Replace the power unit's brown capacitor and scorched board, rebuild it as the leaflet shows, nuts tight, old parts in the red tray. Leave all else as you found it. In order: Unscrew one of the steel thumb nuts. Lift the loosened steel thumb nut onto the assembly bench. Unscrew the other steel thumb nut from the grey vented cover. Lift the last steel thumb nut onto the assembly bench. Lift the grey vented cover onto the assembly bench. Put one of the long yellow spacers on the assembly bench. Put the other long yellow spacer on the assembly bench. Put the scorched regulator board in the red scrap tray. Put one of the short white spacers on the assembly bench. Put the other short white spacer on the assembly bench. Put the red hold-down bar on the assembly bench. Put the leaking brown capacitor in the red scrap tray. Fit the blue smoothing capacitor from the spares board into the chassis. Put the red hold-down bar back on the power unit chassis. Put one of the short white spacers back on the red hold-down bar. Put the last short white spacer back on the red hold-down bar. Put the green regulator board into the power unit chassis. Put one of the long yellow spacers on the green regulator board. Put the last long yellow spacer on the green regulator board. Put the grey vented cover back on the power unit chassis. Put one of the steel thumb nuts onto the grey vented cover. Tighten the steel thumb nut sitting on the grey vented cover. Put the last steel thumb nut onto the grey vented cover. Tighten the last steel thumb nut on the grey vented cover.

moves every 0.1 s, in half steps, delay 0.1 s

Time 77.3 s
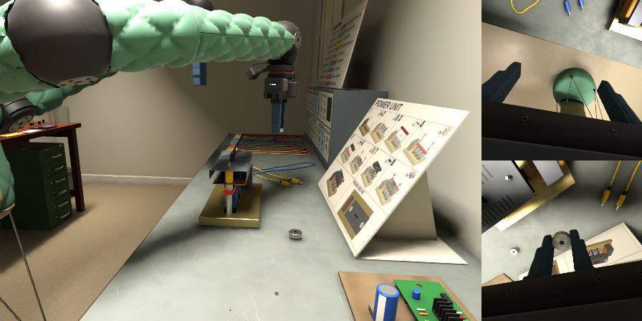C513 R527523455499600500548501588024e443477357 L468494510500600500497500400110e384458602

R538596504500604498500e516550545
R516606500498604498500e512550528
R502610498498602498500e512554518
R496608499500596498500e510554514
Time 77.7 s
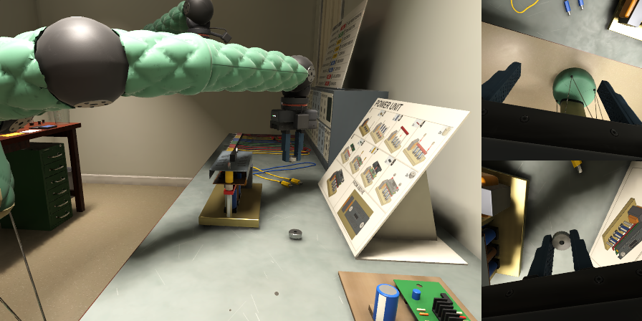C513 R534544456499600500595501530024e445484364 L468494510500600500497500400110e384458602

R496592497500562498500e510556514
R496576497500526500500e510556518
R498550498e507540521
R498524500
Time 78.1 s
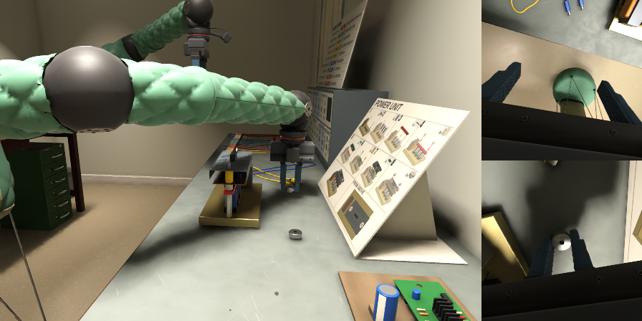C513 R534565456499600500600501492024e447494364 L468494510500600500497500400110e383458602

R498510500500500498500
R496508497
R496506497
hold
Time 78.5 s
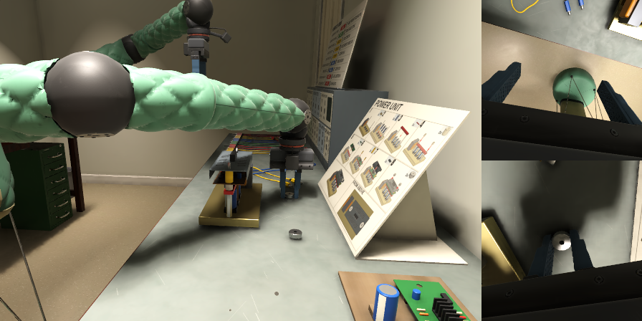C513 R534567456500600500600500492024e447495364 L468494510500600500497500400110e383458602

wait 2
R498498498
R498498498502500500512
hold
R498498498500500500500
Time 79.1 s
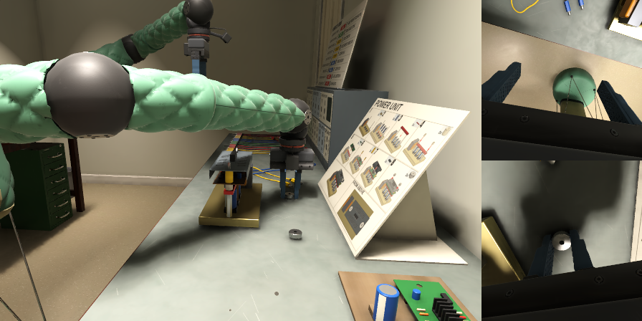C513 R534567456500600500600500492025e447495364 L468494510500600500497500400110e384458602

hold
hold
hold
hold
R498484500
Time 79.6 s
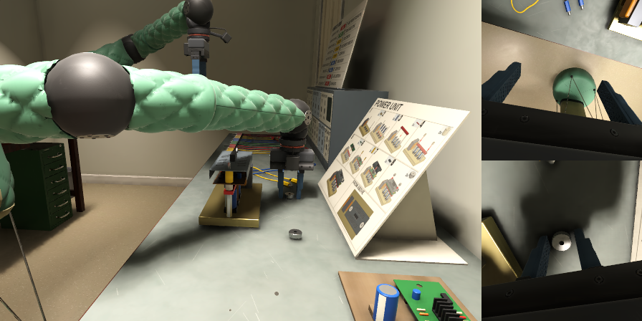C513 R534567456500600500600500492036e447495364 L468494510500600500497500400110e383458602

R498470500
R496454499
R496442497500500500492
R498422498
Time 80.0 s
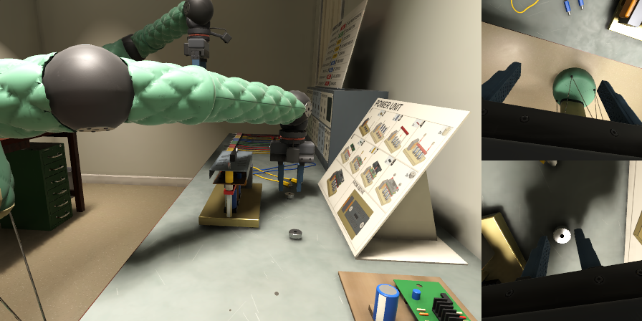C513 R534561456500600500600500492036e447493364 L468494510500600500497500400110e383458602

R498404498
R494396497
R489396492
R476402482
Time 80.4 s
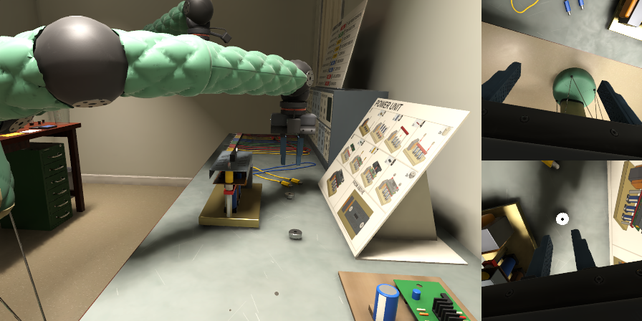C513 R533541456500600500600500492028e445484364 L468494510500600500497500400110e383458602

R460410472
R441428459
R427446449e482472433
R419470444e477478422
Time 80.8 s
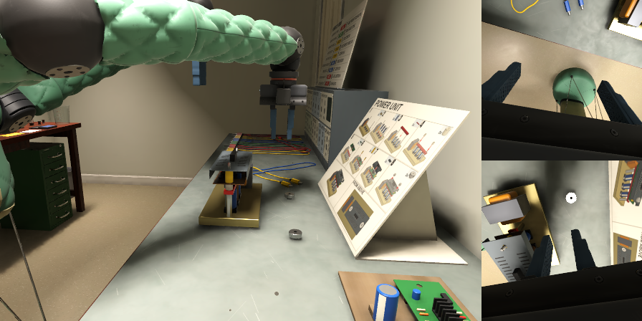C513 R522524448500600500600500492028e440472350 L468494510500600500497500400110e384458602

R415486443
R413496443
R415498443
R423498448
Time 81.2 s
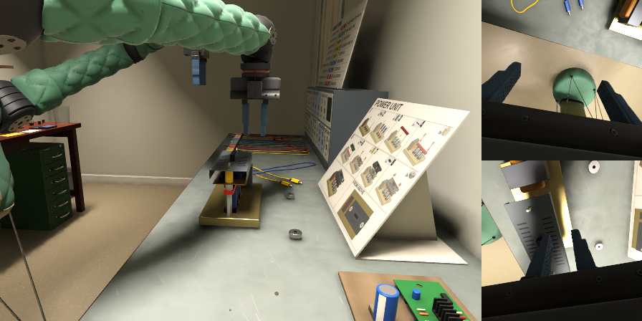C513 R507522437500600500600500492028e435469335 L468494510500600500497500400110e383458602

R439500461
R465498479
hold
R498498500
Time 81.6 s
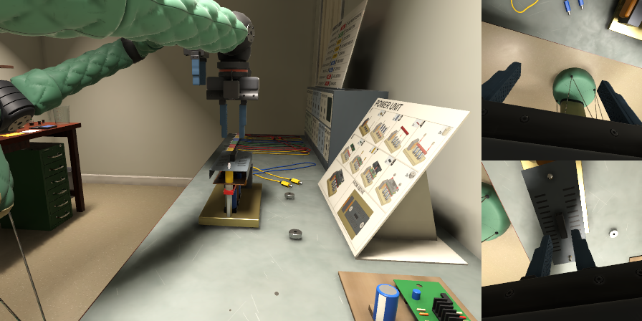C513 R496522431500600500600500492028e430468323 L468494510500600500497500400110e383458602

R498500498
hold
hold
R498514500
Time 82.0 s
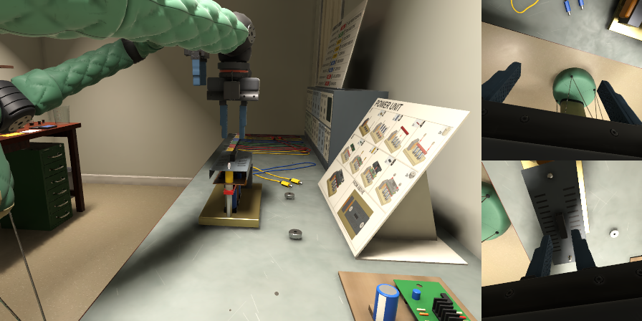C513 R497522431500600500600500492028e430468322 L468494510500600500497500400110e384458602

R498534500
R498546500e513528508
R498544498e511524508
R498532498
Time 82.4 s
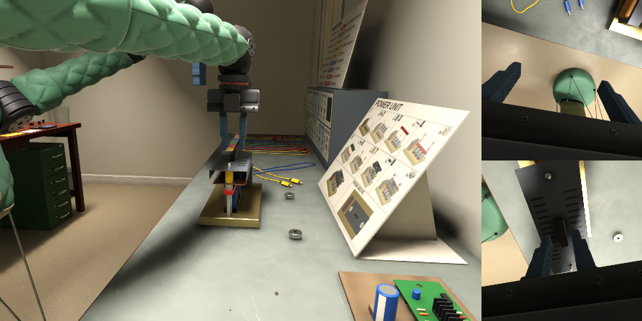C513 R497530431499600500600500492028e431471322 L468494510500600500497500400110e384458602

R498520498
hold
hold
R498498498500502500472
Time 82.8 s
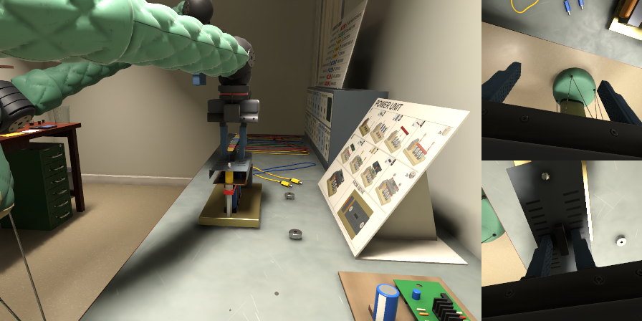C513 R497534431500600500600500492028e431473322 L468494510500600500497500400110e383458602

R498498498
hold
hold
hold
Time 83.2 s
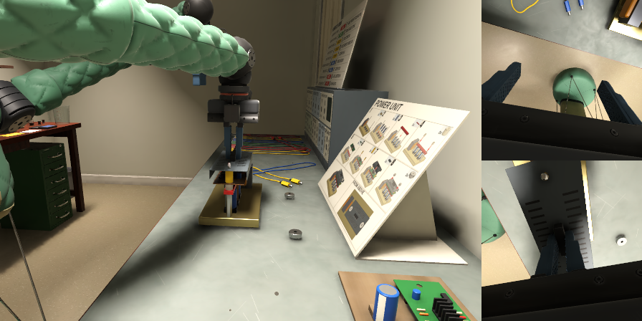C513 R497534431500600500600500491011e432473322 L468494510500600500497500400110e383458602

hold
R498476500
R498454500
R496430497
R495418491
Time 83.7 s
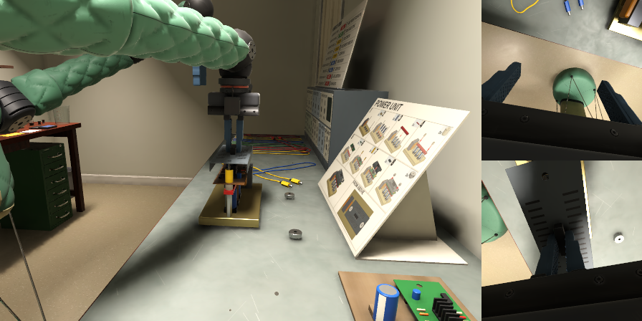C513 R497526431499600500600501491011e431470323 L468494510500600500497500400110e383458602

R489424468
R480440441e475482462
R476464416e467494438
R472484401e464510428
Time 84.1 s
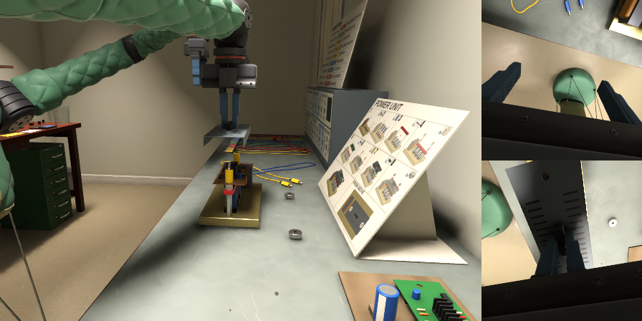C513 R494515423500600500600500491011e427466318 L468494510500600500497500400110e384458602

R471496399500500500500e460516425
R471496399e458516427
R472498403e458518431
R472502403e456524431
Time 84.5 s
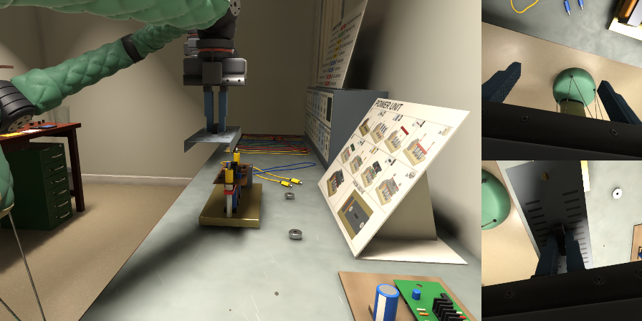C513 R489514402500600500600500491011e417467300 L468494510500600500497500400110e383458602

R472518405e457530435
R475536411e460536440
R480562430e473542453
R485582453e487546468
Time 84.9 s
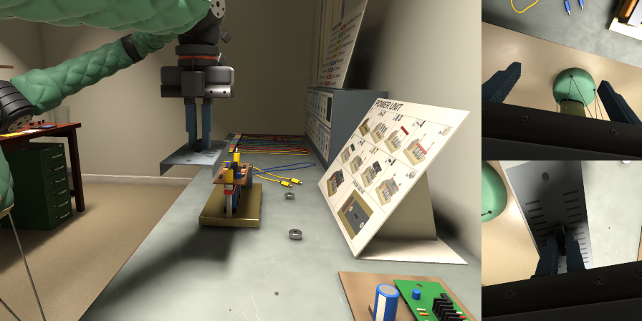C513 R483520383500600500600500491011e406472285 L468494510500600500497500400110e383458602

R491594476e501548482
R497594492e509544493
R496600497e514548498
R498596500e516548500
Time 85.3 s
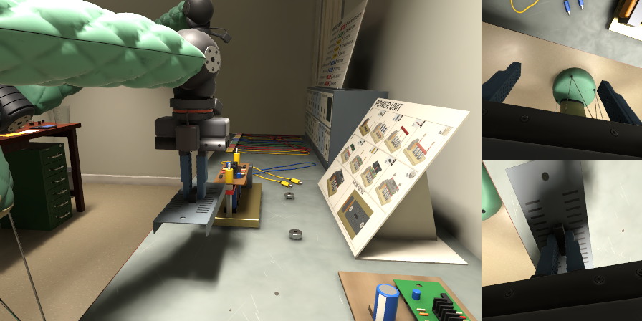C513 R482541378500600500600500491011e403480279 L468494510500600500497500400110e383458602

R498582500e516538504
R496568497e514534504
R496540499e511522506
R498518500
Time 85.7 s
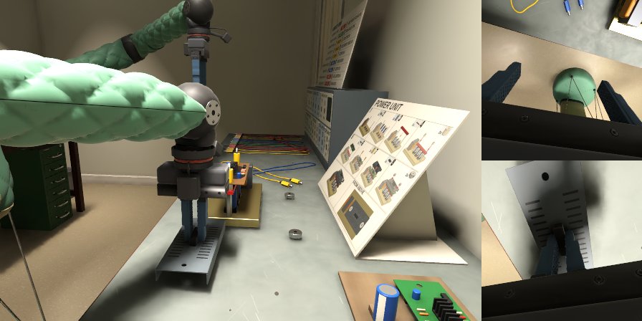C513 R482559378500600500600500491011e405488278 L468494510500600500497500400110e383458602

R498512500
R498510500
hold
hold
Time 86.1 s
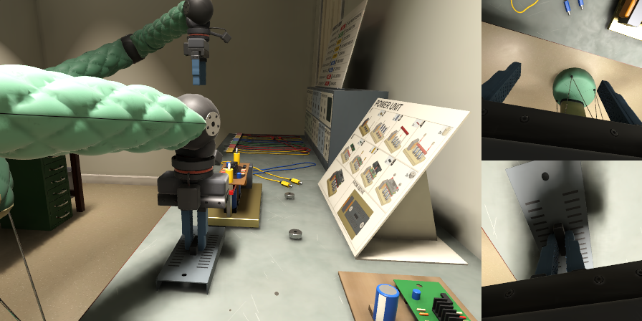C513 R482562378500600500600500491012e405490279 L468494510500600500497500400110e383458602

hold
R498498498502500500517
hold
hold
R498498500
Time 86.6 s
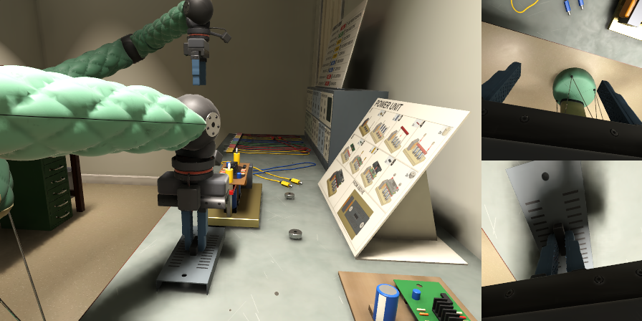C513 R482562378500600500600500491022e405490278 L468494510500600500497500400110e383458602

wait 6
R498498500
hold
hold
R498482500
R498462500
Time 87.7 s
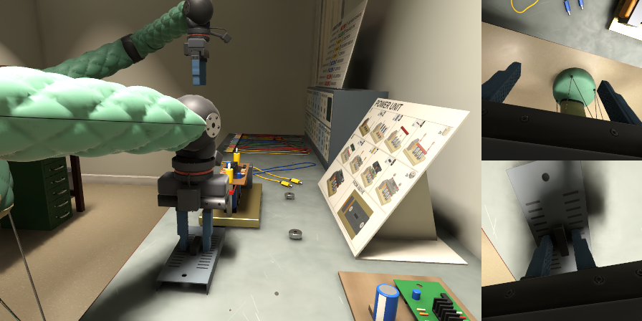C513 R482562378500600501600500491028e405490278 L468494510500600500497500400110e383458602

R498432500
R498410502e502466510
R501396508e506456517
R503396521
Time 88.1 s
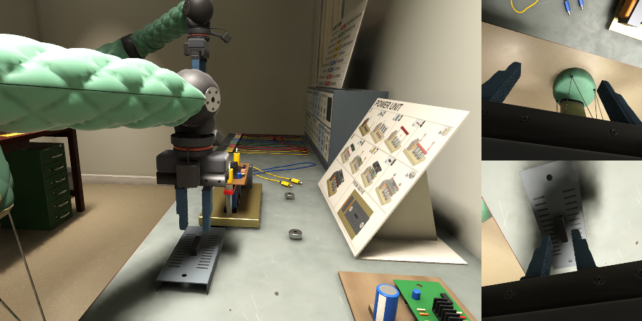C513 R482550378500600501600500491028e404486278 L468494510500600500497500400110e383458602

R508408542
R513424563
R516448581e554470571
R521466592e559474579
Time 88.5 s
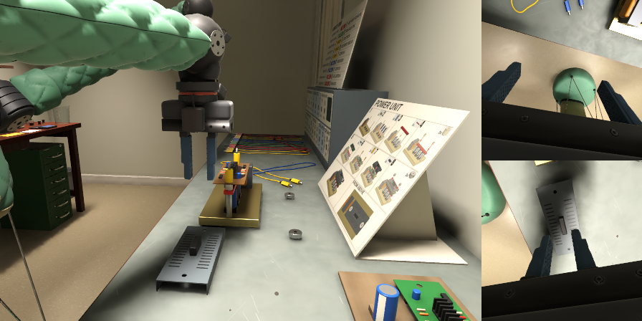C513 R484531387500600501600500491028e408477285 L468494510500600500497500400110e383458602

R520482598
R520492600500498498500
R522498600
R522498600e557496593
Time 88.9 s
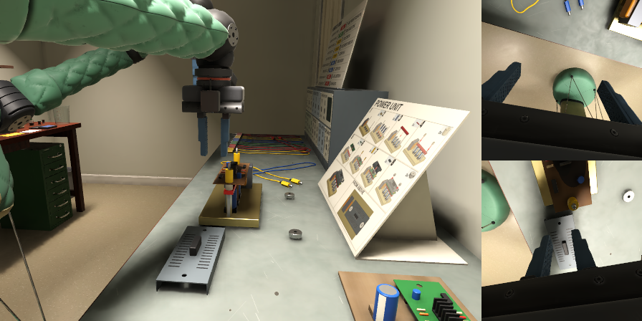C513 R489526407500600500600500491028e419472301 L468494510500600500497500400110e383458602

R520500600e554498597
R520498600e548498596
R521498602e550506602
R520496596e544508599
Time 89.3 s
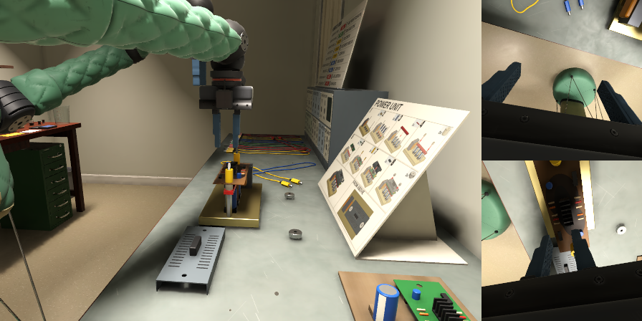C513 R494527429500600500600500492028e429470320 L468494510500600500497500400110e383458602

R517498587e537510590
R514498569
R506496539
R500496514
